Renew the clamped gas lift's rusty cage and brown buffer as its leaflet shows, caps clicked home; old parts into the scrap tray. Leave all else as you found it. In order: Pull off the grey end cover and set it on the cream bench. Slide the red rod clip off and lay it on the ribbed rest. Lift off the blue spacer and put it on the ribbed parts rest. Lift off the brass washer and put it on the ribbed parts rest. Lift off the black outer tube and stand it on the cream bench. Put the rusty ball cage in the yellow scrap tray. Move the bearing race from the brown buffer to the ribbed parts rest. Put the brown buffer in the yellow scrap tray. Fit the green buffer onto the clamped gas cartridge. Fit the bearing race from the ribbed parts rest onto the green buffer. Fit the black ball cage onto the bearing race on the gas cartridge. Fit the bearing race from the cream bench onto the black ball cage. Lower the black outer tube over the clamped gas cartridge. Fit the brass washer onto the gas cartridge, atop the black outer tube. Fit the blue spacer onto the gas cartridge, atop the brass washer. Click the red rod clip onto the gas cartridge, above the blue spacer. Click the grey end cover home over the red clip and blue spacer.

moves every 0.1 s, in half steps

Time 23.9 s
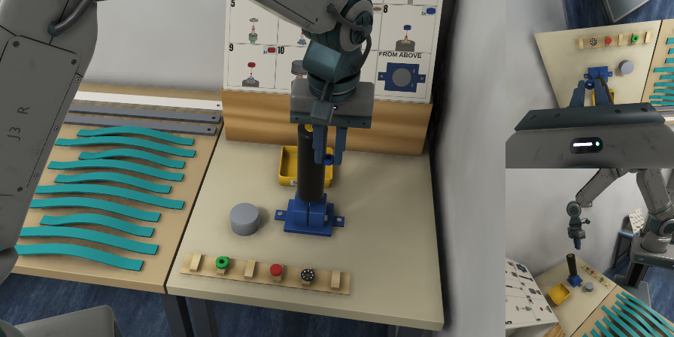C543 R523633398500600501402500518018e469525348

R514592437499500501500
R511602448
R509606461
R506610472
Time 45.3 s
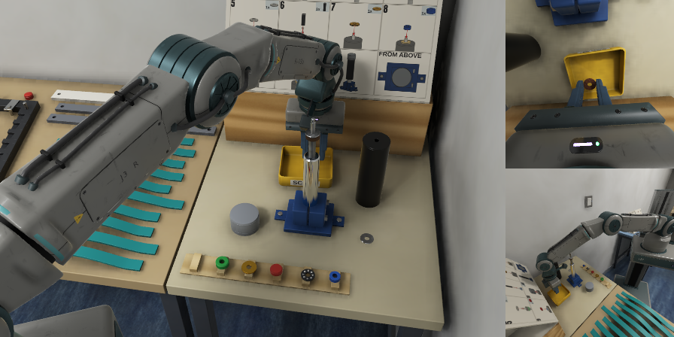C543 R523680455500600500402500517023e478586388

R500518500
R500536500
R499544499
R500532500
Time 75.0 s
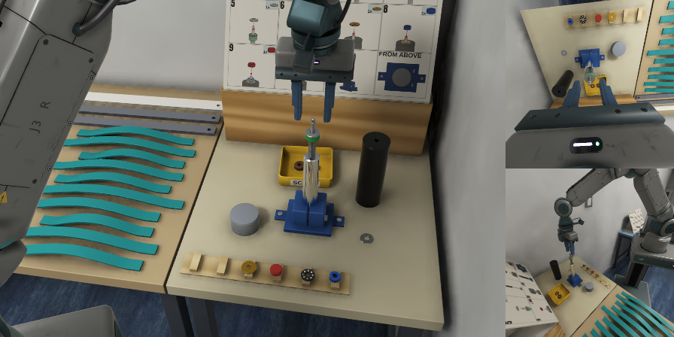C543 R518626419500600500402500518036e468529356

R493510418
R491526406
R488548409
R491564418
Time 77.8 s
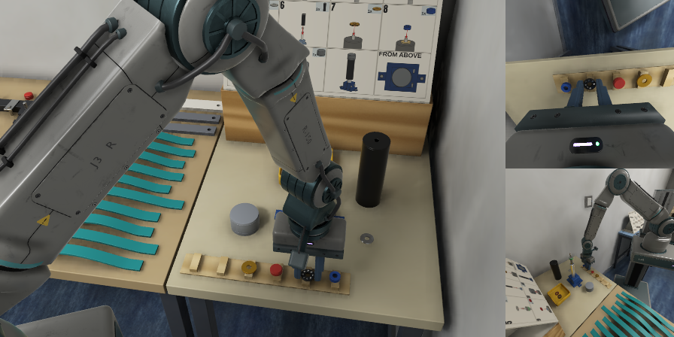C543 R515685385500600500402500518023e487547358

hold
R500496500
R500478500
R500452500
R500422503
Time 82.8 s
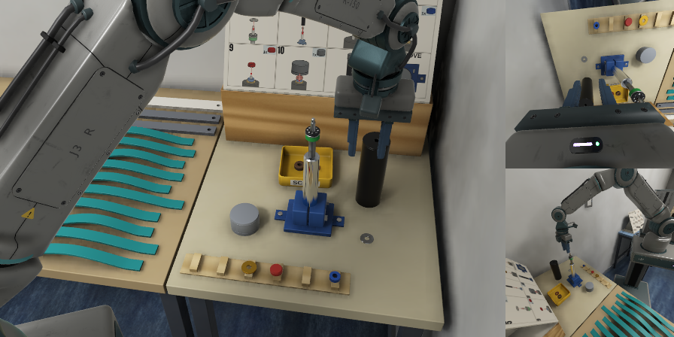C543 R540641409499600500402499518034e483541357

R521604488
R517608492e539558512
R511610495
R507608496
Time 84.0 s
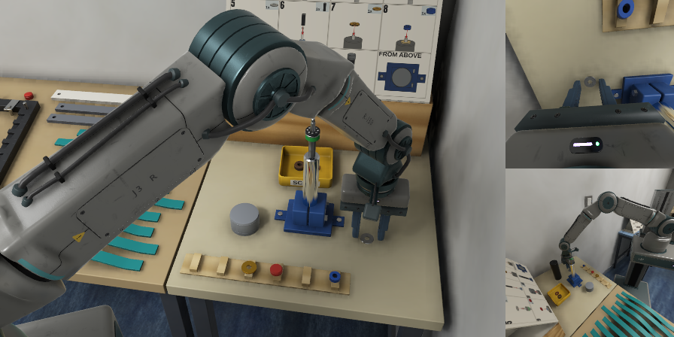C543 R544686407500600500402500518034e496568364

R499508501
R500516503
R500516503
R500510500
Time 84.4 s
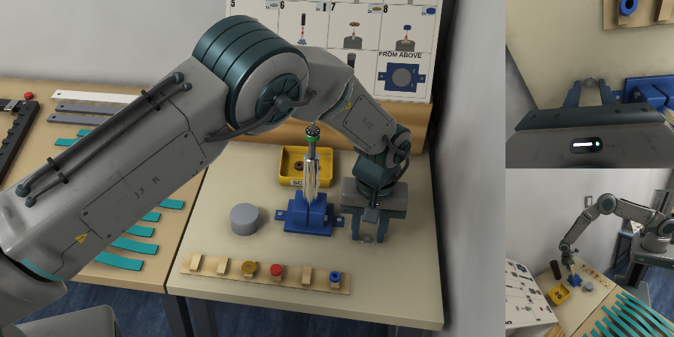C543 R544688407500600500402500518034e496569364

R500506500
hold
hold
R500502500
R500500500500500500466
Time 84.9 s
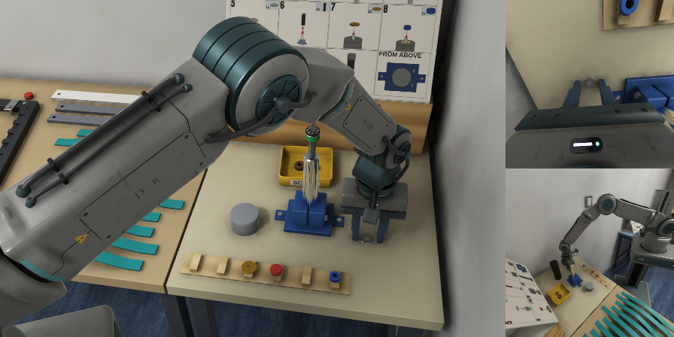C543 R544689407500600500402500518034e496570364

hold
hold
hold
R500496500
R500476500
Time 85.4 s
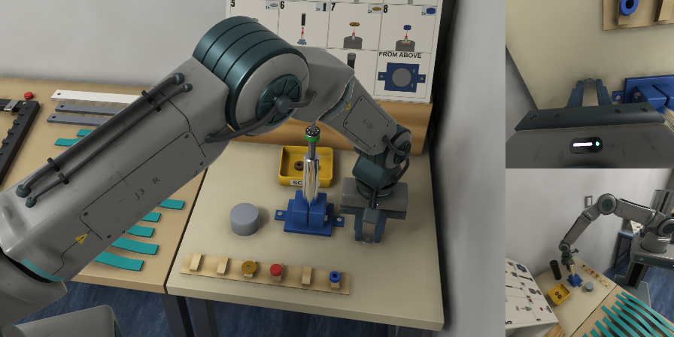C543 R544688407500600500402500518024e496570364

R499452501
R497420500
R496398501
R494382503
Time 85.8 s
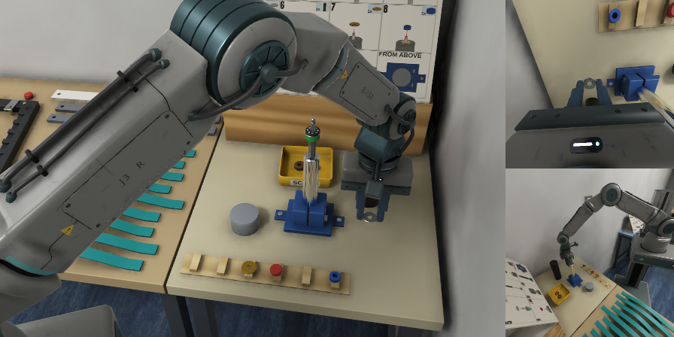C543 R544671408500600500402500518024e493559362

R491382503
R487382507
R483384508
R476386512
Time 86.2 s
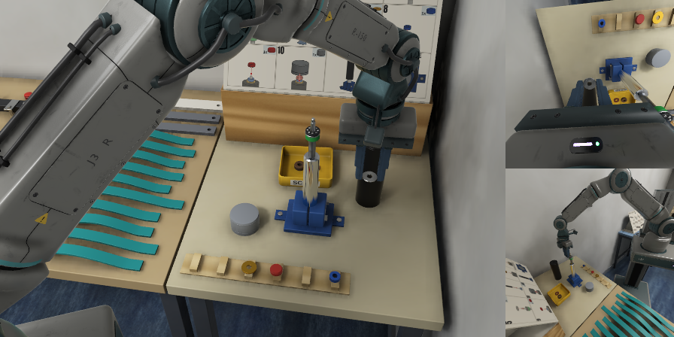C543 R541647409500600500402500517024e486545358

R469390516
R454398524
R440410530
R423436538
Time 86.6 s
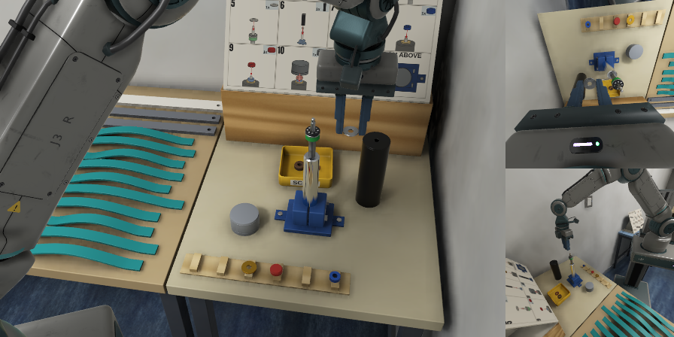C543 R531627414500600500402500518024e476534356

R414464543
R431494535
R457510522
R484512510
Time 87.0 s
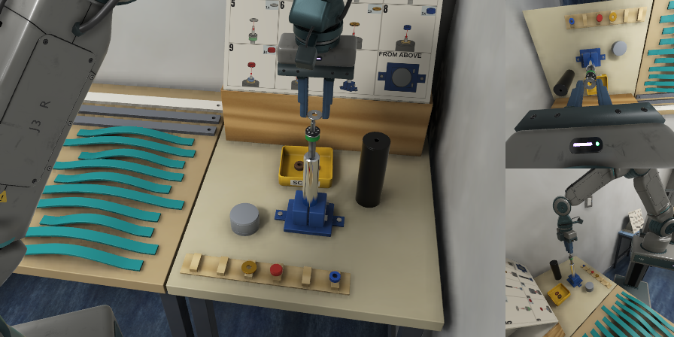C543 R519626420500600500402500518024e469530358

hold
hold
hold
R500508500
R500516500
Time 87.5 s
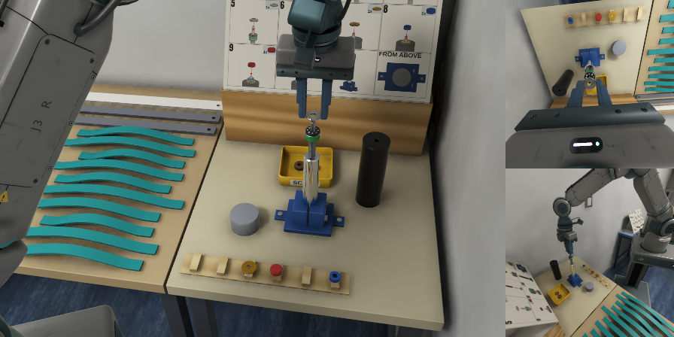C543 R518626421500600500402500518024e469531358

R500522500
R500520500
R500514500
hold
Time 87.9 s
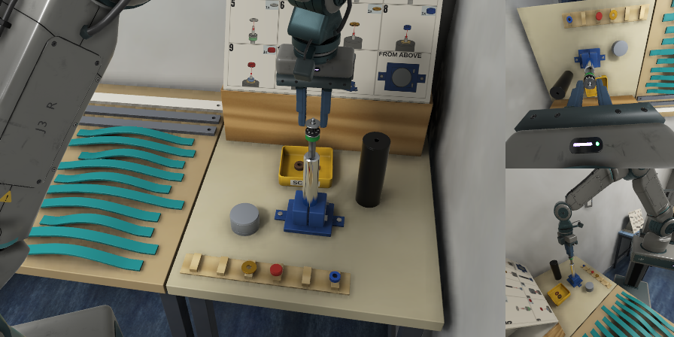C543 R518630421500600500402500518024e470532359

hold
hold
R500510500
R500520500
R500520500
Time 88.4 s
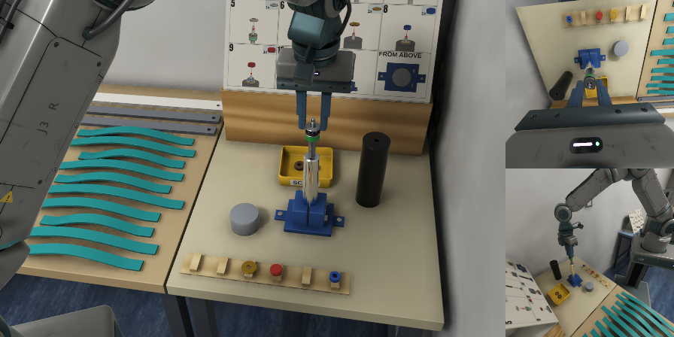C543 R518632421500600500402500518024e470533360

R500508500500500500511
hold
hold
hold
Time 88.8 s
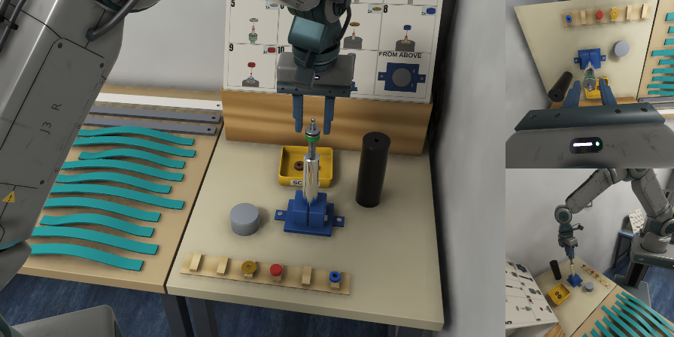C543 R518634421500600500402500518035e470533360

R500494500
R500470500
R504446502501500499509e495484483
R528450512
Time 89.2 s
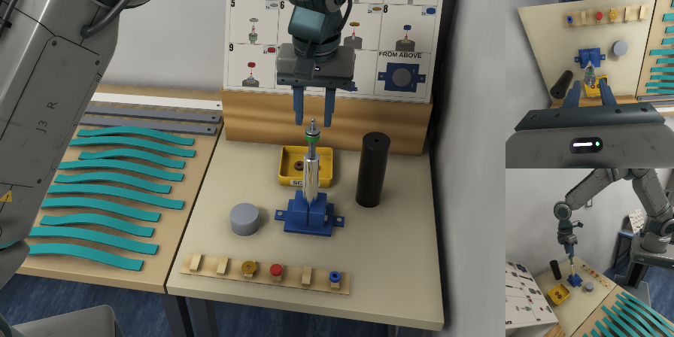C543 R519628421500600500402500517039e469531358

R557476523500502500520
R586502534
R598516539500500500510
R597534538
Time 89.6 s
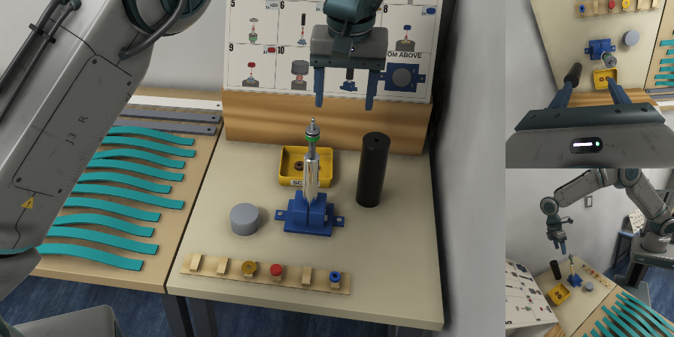C543 R534626427500600500402500518069e478542363

R586556534
R564580527
R542592518
R522580509
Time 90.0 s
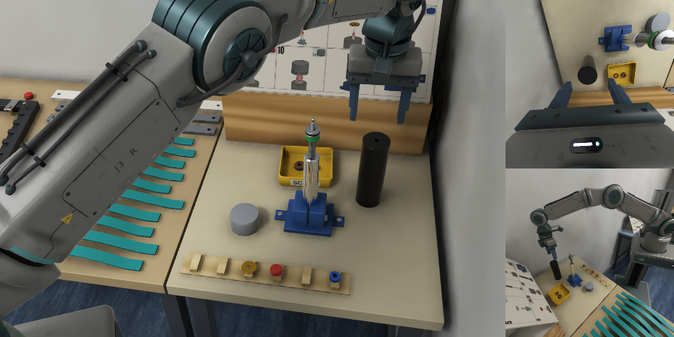C543 R548640432500600500402500518069e488563371

R508558503
R501528501
hold
hold
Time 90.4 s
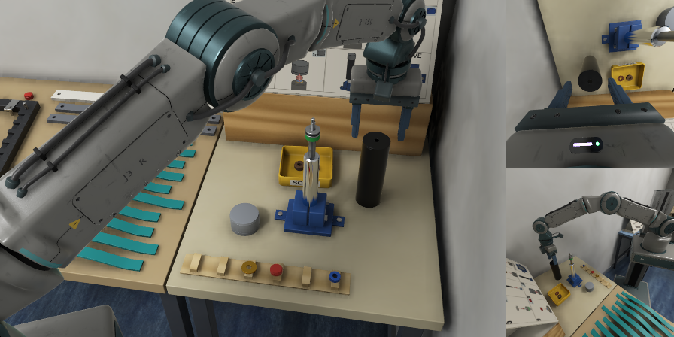C543 R549648433500600500402500518069e489567372

R500500500
R500506500
R500530500
R499556499500500500497
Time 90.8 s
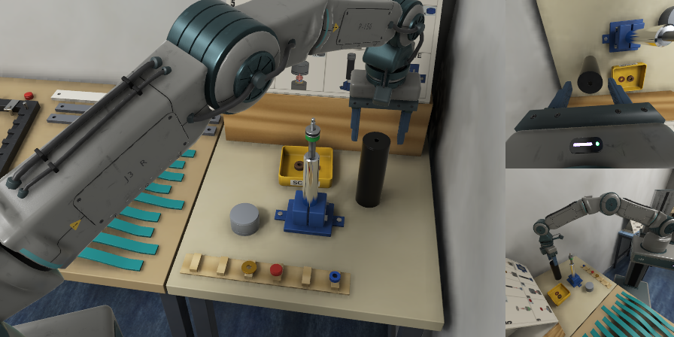C543 R549652433500600500402500518068e489568372

R499570499
R499566499
R500540500
R500516500
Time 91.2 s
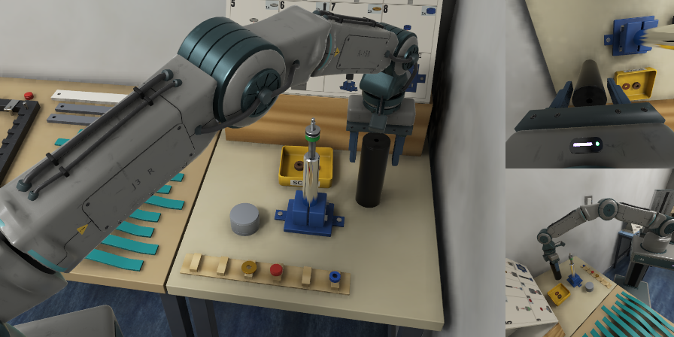C543 R549663433500600500402500518066e491574373

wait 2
R500498500500500500460
R500498500500500500460
R500498500500500500460
hold
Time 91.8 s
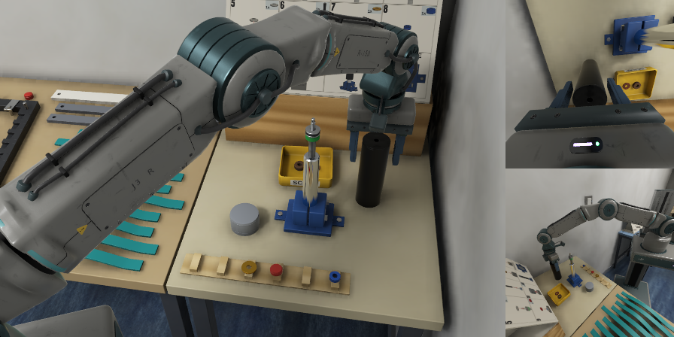C543 R549663433500600500402500518066e491574373

hold
hold
R500500500500500500460
R500500500499500499490
R500488500499500499490
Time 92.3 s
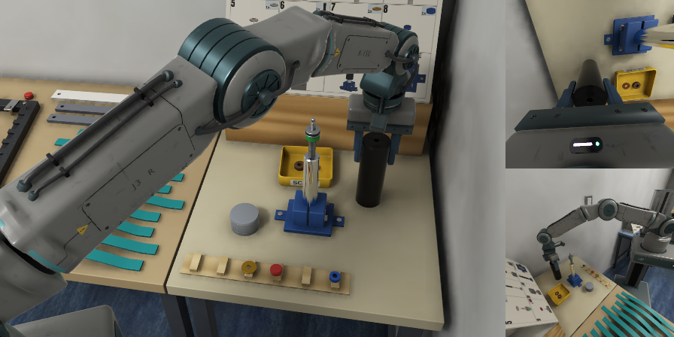C543 R549663433500600500402500518050e491574373

R499466499499500499490
R499430499
R496398498
R493378498
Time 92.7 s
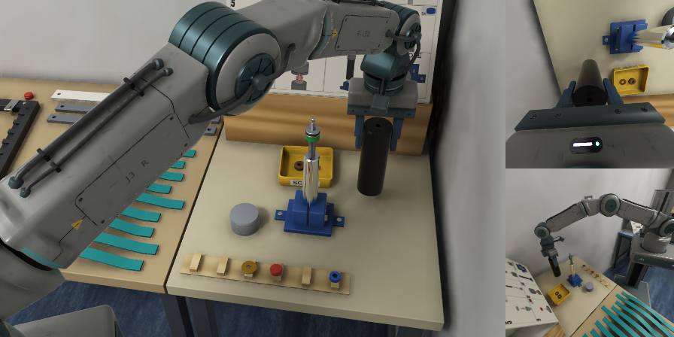C543 R548651433500600500402500518050e489568372

R490374496
R485376493
R479380492
R471382489
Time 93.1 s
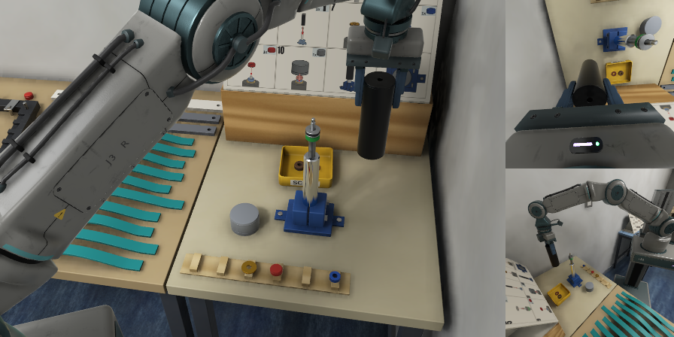C543 R546627431500600500402500518050e485555369

R461386485
R448392478
R434402472
R420422466e446412449
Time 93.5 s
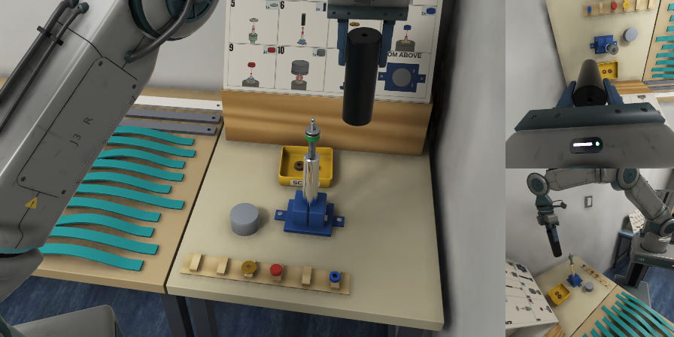C543 R536605427501600500402501518050e476539363

R409444463
R417472466
R441496476
R469510488
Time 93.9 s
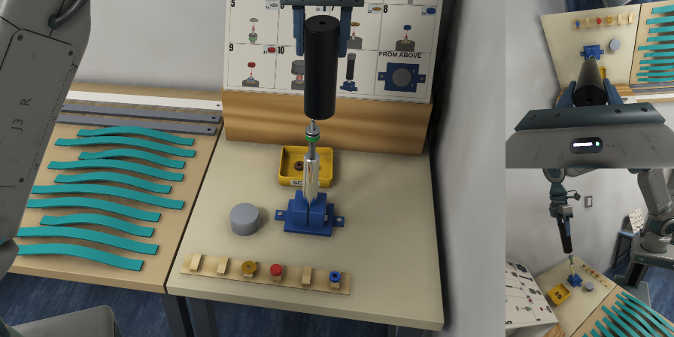C543 R519598421501600500402501518050e465525353

R490508496
hold
hold
hold
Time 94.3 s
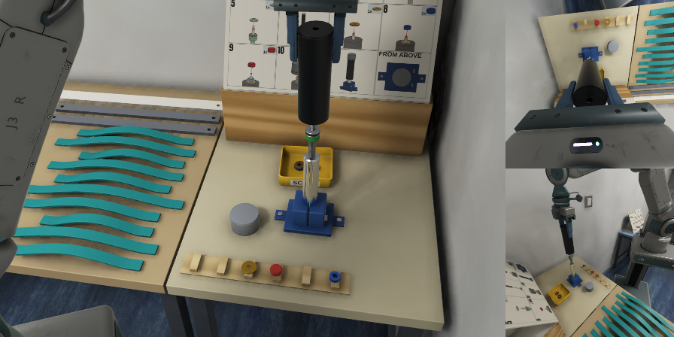C543 R518600420501600500402501518050e464525353

R500518500503500500500
R499540499
R499558499503500500500
R500564500
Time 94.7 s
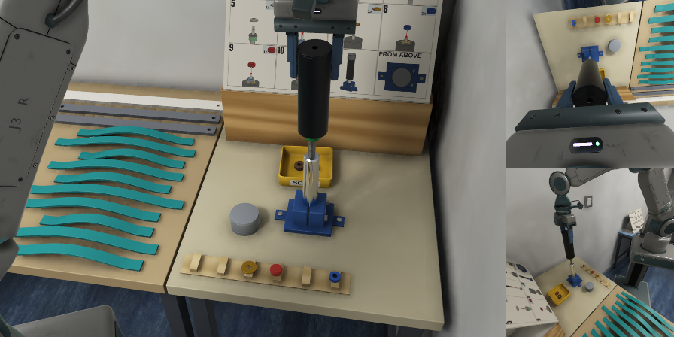C543 R518609420501600502402500518050e465525353

R500576500
R500588500
R500594500
R500590500
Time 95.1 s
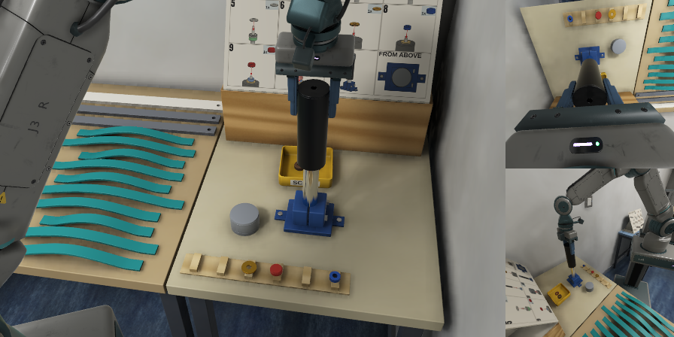C543 R518627421500600502402500518049e468529356

R501580499
R500566500
R500548500
R499534499
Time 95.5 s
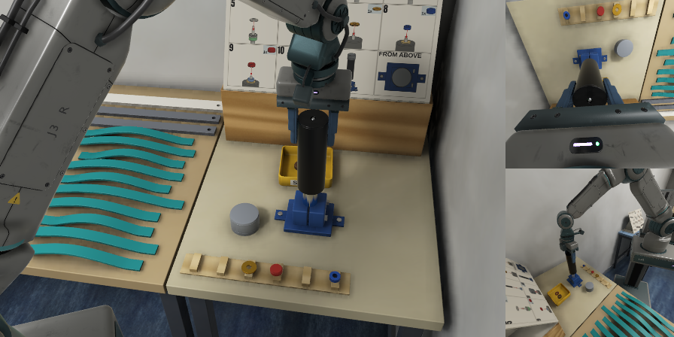C543 R518641421500600502402500518050e472535360

R500516497
R500506500
hold
hold
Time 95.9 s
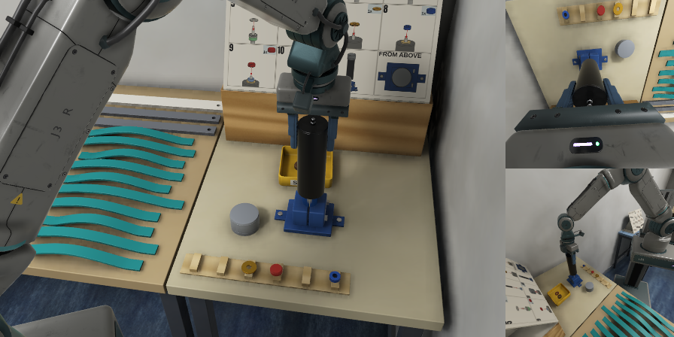C543 R518642421500600502402500518050e473536361

R500506500
R500514500
R500512500
R500504500500500500516
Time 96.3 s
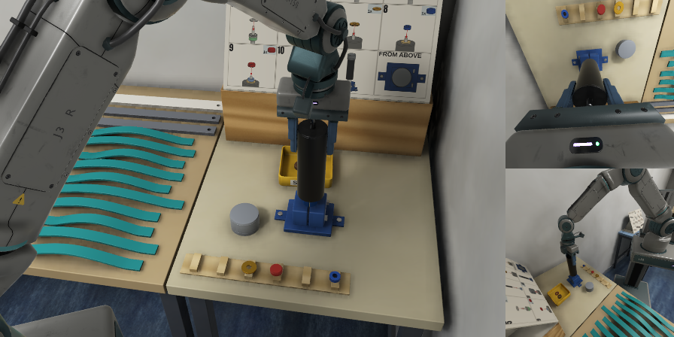C543 R518644421500600502402500518050e473537362

hold
hold
hold
R499498499
R499486499
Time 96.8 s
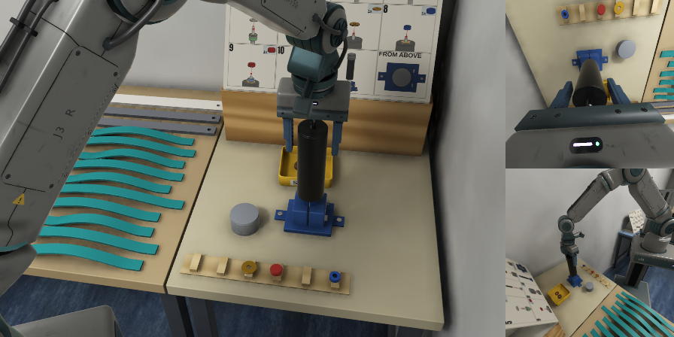C543 R518644420500600501402500518066e473537362

R500468500
R500446500
R500430500
R499426499
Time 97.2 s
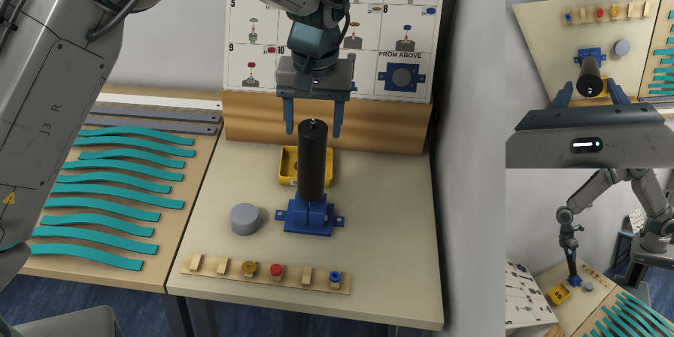C543 R518633420501600502402500518066e471533359

R496434496500500500495
R478460477
R457484455500500500486
R439508434
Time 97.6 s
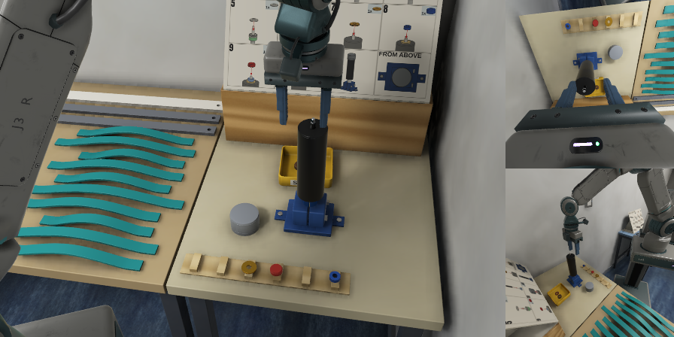C543 R513626414501600502402500518052e465526354

R431524425499500501490
R430544426
R435558432499500501495
R445574442
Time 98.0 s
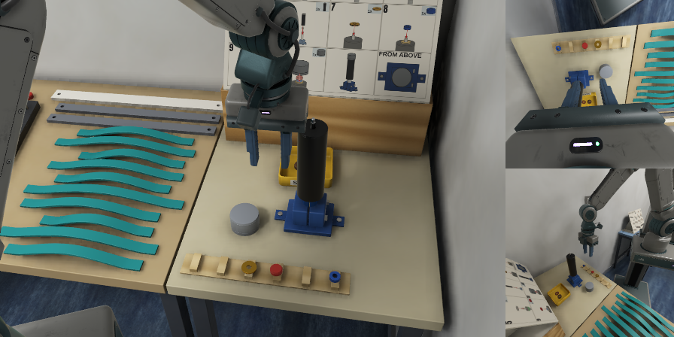C543 R499636400500600501402500518037e458519347

R453586451e511506506
R463598461e524520522
R470604468e532532536
R478608477e537544548
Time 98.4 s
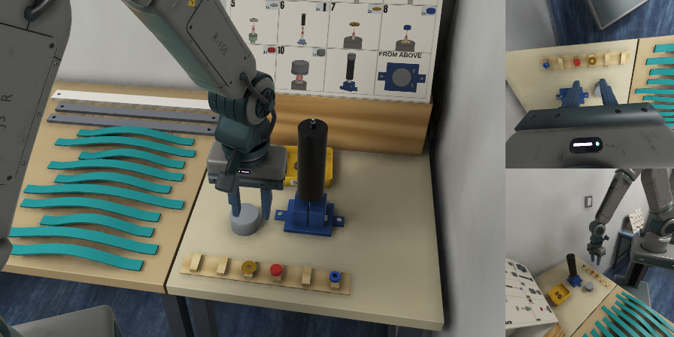C543 R492656392500600501402500518037e462522351

R485608484497500500500e540554556
R490608490
R494604494
R497582497
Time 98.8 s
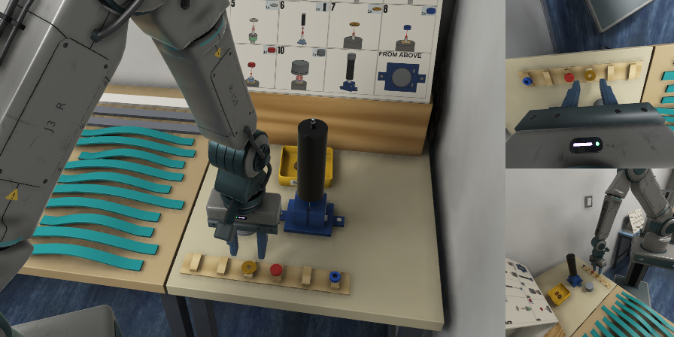C543 R490678390500600500402500518037e471535363

R499556499
R500528500
hold
hold
hold
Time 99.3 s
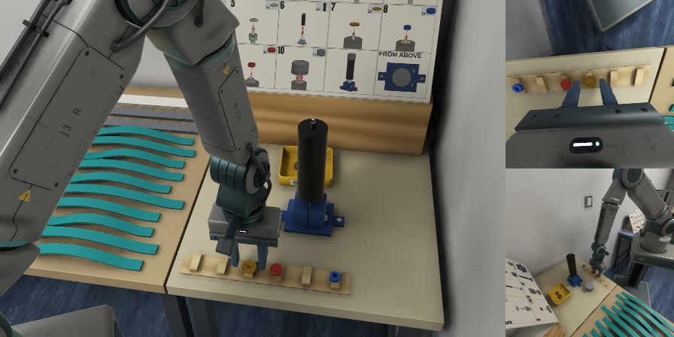C543 R490683390500600500402500518037e473541367

hold
R500510500
R500518500
R500516500
R500506500
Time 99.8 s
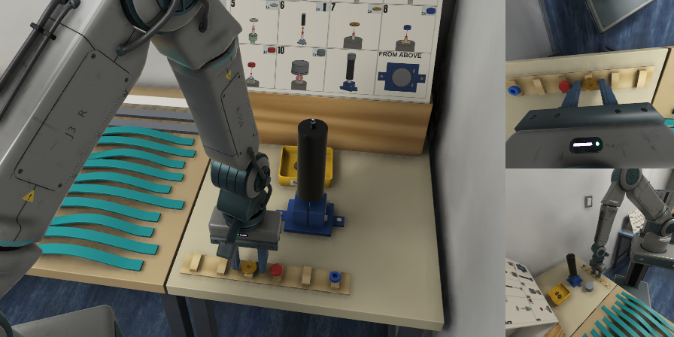C543 R490685390500600500402500518037e474543368

hold
R500500500500500500463
hold
hold
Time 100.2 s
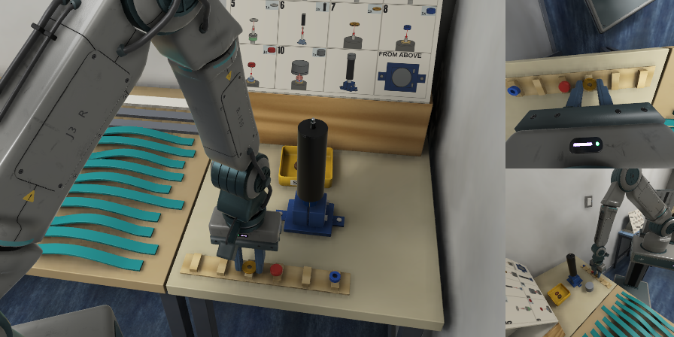C543 R490686390500600500402500518026e474543368

hold
R500498500
R500480500
R500458500
R501428501
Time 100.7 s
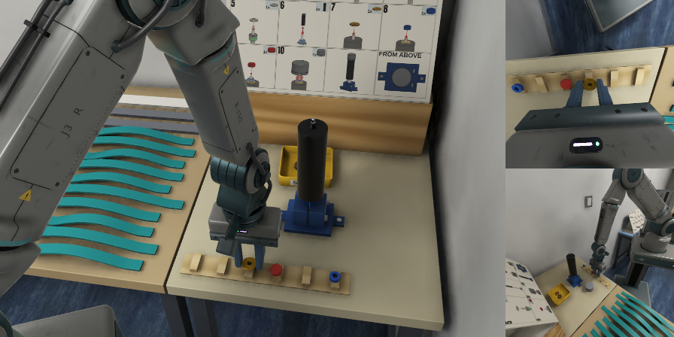C543 R490682390500600500402500518026e473540366

R503408503
R507396507
R511394512
R517394517
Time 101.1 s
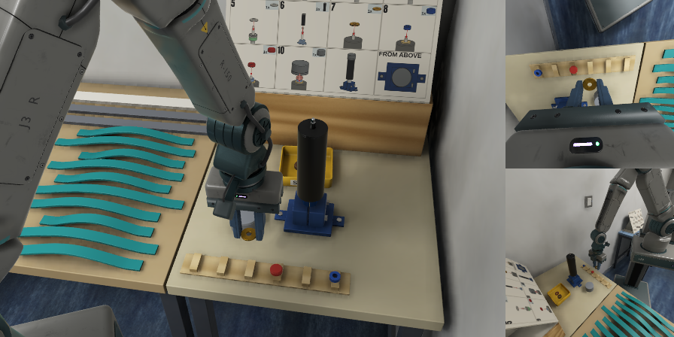C543 R491662391500600500402500518026e465527355

R522396523
R529402530
R536406538
R544414546
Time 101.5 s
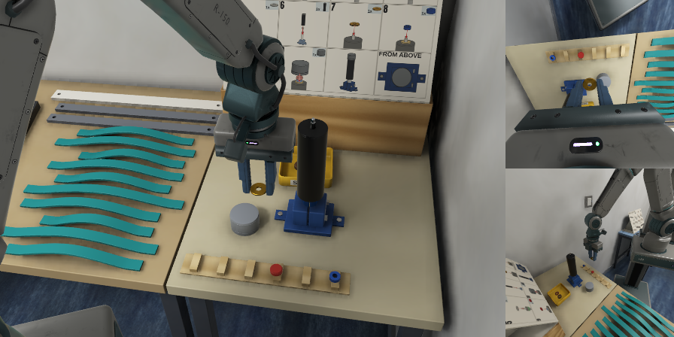C543 R497641397500600500402500518026e460520348

R551424553
R559438562
R565450568
R566464569
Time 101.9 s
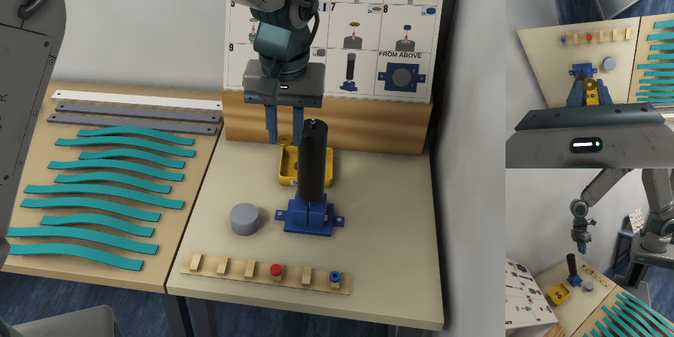C543 R508627410500600500402500518026e462522350

R564478566
R547496549
R526510530
R508510512
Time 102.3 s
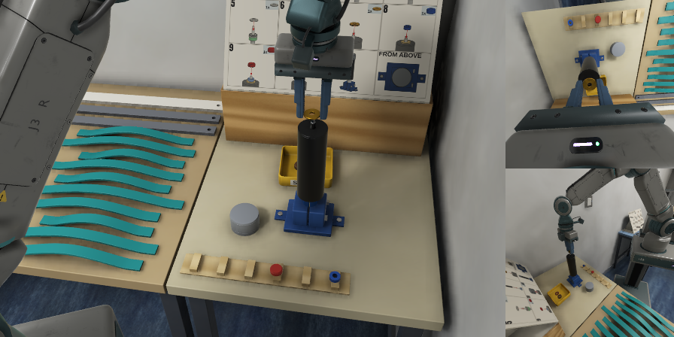C543 R518626420500600499402500518026e469530357

R503504503
hold
hold
R500508500
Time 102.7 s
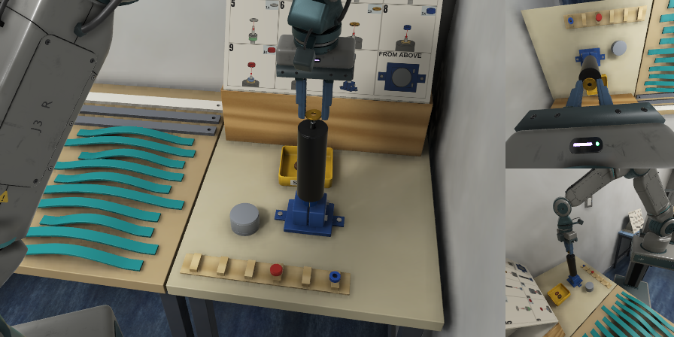C543 R518626420500600500402500518026e469530358

R500516500
R499522499
R500522500
R499514501
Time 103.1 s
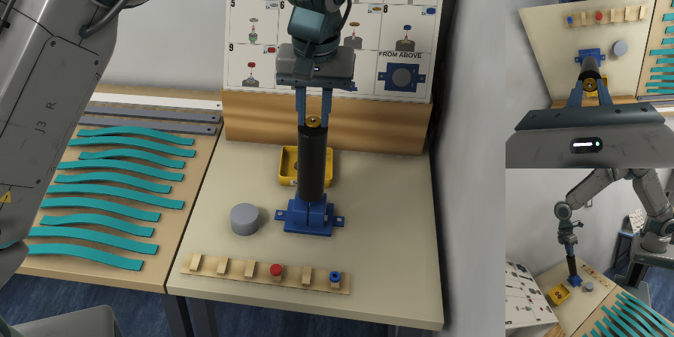C543 R518630420500600500402500518026e470531359

hold
hold
hold
R500508500
R500514500
